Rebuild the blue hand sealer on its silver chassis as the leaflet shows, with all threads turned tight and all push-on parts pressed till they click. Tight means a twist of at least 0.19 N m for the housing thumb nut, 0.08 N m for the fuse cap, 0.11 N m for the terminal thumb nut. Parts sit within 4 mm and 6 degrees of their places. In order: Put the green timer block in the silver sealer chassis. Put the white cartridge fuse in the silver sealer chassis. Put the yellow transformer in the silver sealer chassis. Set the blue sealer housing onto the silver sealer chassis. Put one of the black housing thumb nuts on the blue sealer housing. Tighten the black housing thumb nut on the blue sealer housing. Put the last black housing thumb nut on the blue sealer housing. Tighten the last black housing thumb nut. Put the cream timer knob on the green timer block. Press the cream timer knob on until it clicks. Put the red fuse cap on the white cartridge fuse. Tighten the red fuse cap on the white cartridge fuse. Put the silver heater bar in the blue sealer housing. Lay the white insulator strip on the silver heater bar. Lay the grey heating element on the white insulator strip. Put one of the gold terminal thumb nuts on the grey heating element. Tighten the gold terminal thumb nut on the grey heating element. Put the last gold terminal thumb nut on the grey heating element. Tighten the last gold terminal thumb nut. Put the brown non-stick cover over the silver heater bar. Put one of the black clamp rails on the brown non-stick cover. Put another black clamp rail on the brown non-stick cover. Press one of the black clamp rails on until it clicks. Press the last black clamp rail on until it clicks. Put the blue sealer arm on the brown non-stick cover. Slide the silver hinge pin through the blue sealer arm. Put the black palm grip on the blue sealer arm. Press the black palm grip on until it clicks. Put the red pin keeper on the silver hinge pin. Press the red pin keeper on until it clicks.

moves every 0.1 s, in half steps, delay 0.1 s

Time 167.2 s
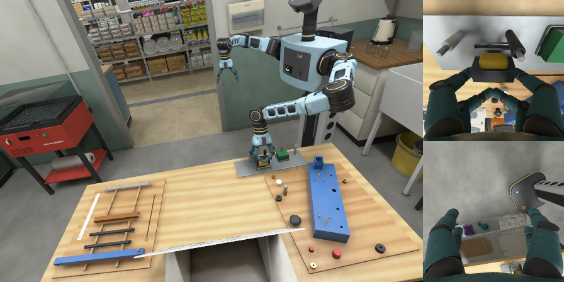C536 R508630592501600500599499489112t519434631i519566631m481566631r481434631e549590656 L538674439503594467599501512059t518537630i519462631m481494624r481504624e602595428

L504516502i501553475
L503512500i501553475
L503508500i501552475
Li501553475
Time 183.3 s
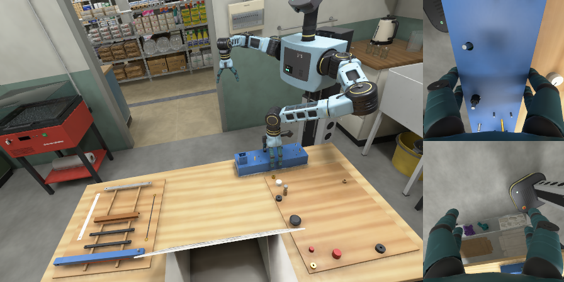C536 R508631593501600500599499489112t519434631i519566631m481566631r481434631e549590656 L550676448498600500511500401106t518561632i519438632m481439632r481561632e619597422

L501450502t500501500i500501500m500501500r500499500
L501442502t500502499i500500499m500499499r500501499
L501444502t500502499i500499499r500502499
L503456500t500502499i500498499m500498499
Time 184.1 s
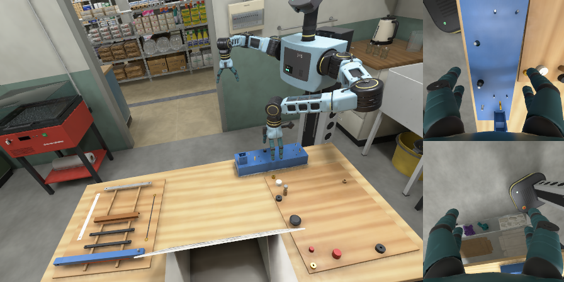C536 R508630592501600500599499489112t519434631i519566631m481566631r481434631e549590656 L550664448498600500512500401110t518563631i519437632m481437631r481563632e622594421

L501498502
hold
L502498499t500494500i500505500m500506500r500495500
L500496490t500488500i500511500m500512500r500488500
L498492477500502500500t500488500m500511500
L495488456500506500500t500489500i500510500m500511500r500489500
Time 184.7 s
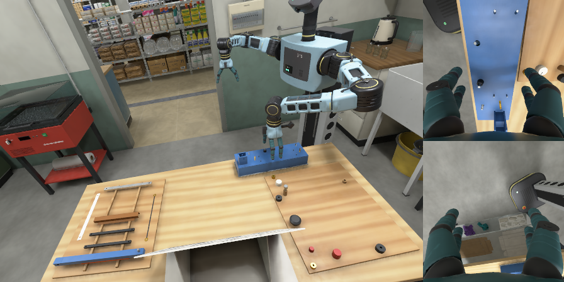C536 R508630592501600500599499489112t519434631i519566631m481566631r481434631e549590656 L550664447498600500511500401099t518557631i519442632m481442632r481559632e622594421

L489482433500510500500t500488500i500510500m500511500r500489500
L486478405500514500500t500488500i500510500m500511500r500489500
L481478382500516500500t500489500i500510500m500511500r500489500
L480486367499518498500t500488500i500510500m500511500r500489500
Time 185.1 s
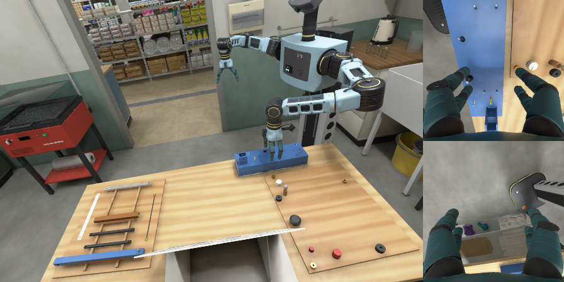C536 R508630593501600500599499489112t519434631i519566631m481566631r481434631e549590656 L548662439498600500507500400072t518542631i519454632m481455632r481545632e623593421

L478500361499520498500t500488500i500510500m500511500r500489500e477498502
L478518364497520500500t500495500i500511500m500511500r500489500e466502505
L480534370497518500500t500495499i500511499m500505499r500494499
L482552383497516500500i500506499m500506499r500494499
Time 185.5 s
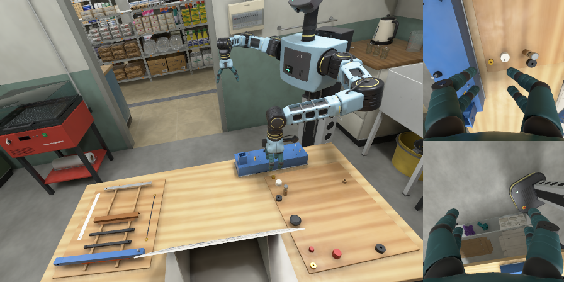C536 R508630592501600500599500489112t519434631i519566631m481566631r481434631e549590656 L545661418500600501497501400047t518529631i519466632m481468632r481533632e621593422

L484562396497514500500t500499500i500502499m500502499r500498499
L488564414497512500500t500493499i500511498m500512498r500488498
L491558432497510502500t500499500i500502500m500502500r500498500
L493546450497508502500t500492498i500513497m500512497r500488497
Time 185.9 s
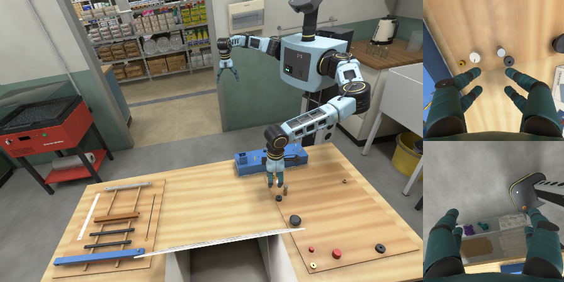C536 R508630592500600500599500489112t519434631i519566631m481566631r481434631e549590656 L542670401501600502489502401037t518526631i519473631m481474630r481526630e613597424

L495532466t500503501i500498501m500497501r500503501
L498520481t500503501
hold
hold
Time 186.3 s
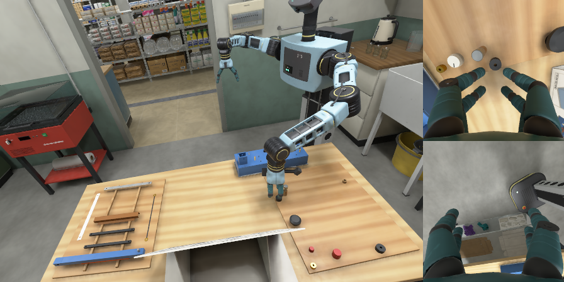C536 R508630592501600500599499489112t519434631i519566631m481566631r481434631e549590656 L541676394500600501485501401031t518524631i519477631m481477630r481523630e608600426

Li500498500
hold
hold
L501502502
L501508502499502498500
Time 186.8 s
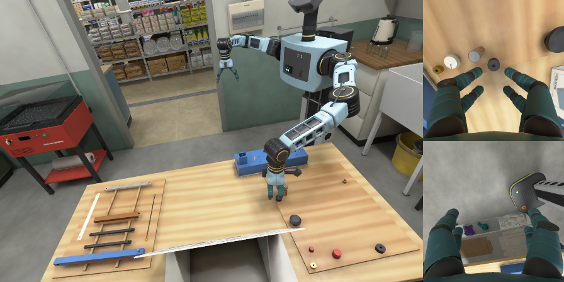C536 R508630592501600500599499489112t519434631i519566631m481566631r481434631e549590656 L541676393500600500485500401036t518526631i519474631m481474631r481526631e608601426

L501518502
L503528500
L503532500
L503532500
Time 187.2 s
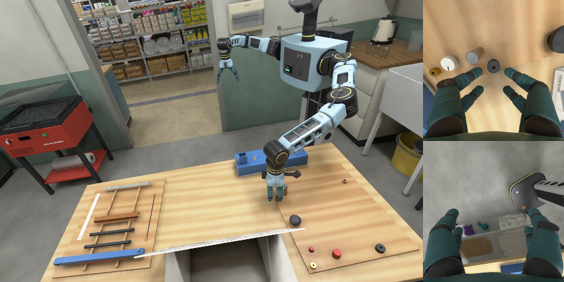C536 R508630592501600500599499489112t519434631i519566631m481566631r481434631e549590656 L541679393500600500485500401036t518526631i519474631m481474631r481526631e606602426

L503524500
L501516502
hold
L501504502
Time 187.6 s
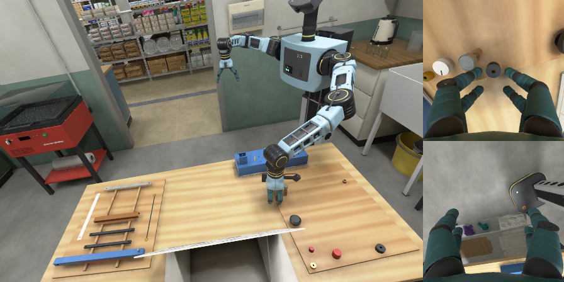C536 R508630592501600500599499489112t519434631i519566631m481566631r481434631e549590656 L541683393500600500484500401036t518526631i519474631m481474631r481526631e605604427

hold
hold
hold
Lt500494500i500506500m500506500r500494500
Lt500497500i500502500m500502500r500498500
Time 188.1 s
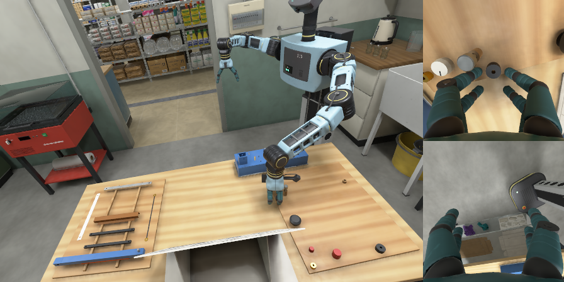C536 R508630592501600500599499489112t519434631i519566631m481566631r481434631e549590656 L541684393500600500484500401036t518526631i519474631m481474631r481526631e605604427

Lt500494499i500510498m500510498r500490498
Lt500495500i500505500m500505500r500495500
hold
Lt500501501i500498501m500503501r500497501
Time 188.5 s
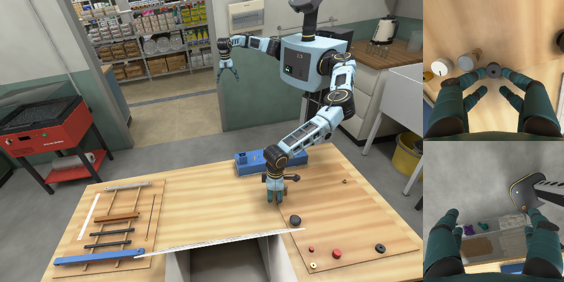C536 R508630592501600500599499489112t519434631i519566631m481566631r481434631e549590656 L541684393500600500484500401023t518519631i519481631m481482630r481518630e605604427

Lt500499500i500501500m500502500r500498500
Lt500493498i500510497m500508497r500492497
Lt500486495i500519493m500516493r500484493
L503498500t500484494i500524490m500520491r500480491
L503494500
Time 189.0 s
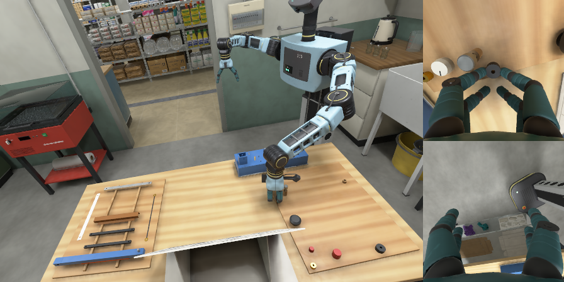C536 R508630592501600500599499489112t519434631i519566631m481566631r481434631e549590656 L541684393500600500484500401019t518517631i519482631m481489629r481511629e605604427

L503488500t500485494i500524490
L503476500
L503462500
L501440502
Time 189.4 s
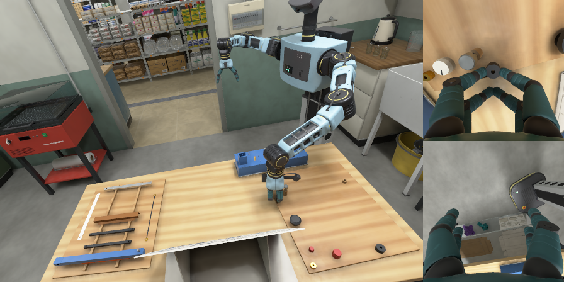C536 R508630592501600500599499489112t519434631i519566631m481566631r481434631e549590656 L541683393500600500484500401018t518516630i519482631m481494627r481506627e605603427

L502418503
L501398504
L502386509500504500500
L497384522500510500500
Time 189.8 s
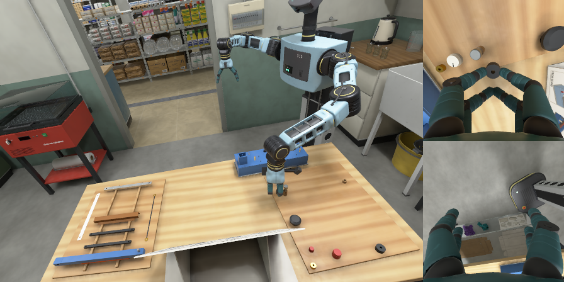C536 R508630592501600500599499489112t519434631i519566631m481566631r481434631e549590656 L541672393500600499484499401018t518516630i519482631m481494627r481506627e608599425

L491392542500520500500
L482412566502532499500
L476436591502544499500
L468460614502556499500e486476505
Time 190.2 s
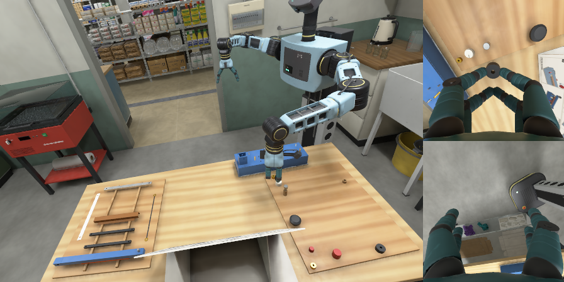C536 R508630592501600500599499489112t519434631i519566631m481566631r481434631e549590656 L539655398500600499476499403018t518516630i519482631m481494627r481506627e612592424

L463478633502564499500
L460492646502570499500
L458496650502574499500
L459498651502576499500
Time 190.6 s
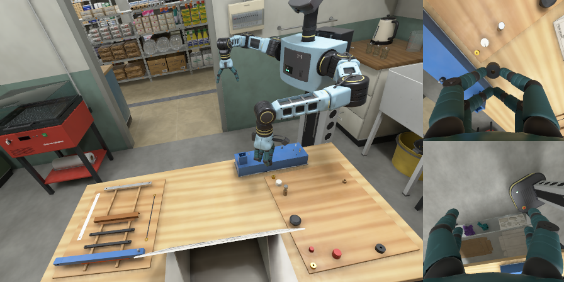C536 R508630592501600500599499489112t519434631i519566631m481566631r481434631e549590656 L533650417500600499447499415018t518516630i519482631m481494627r481506627e610589425

L459500651502574499500
L462508642501570502500
L465518629501564502500
L471534607501554502500
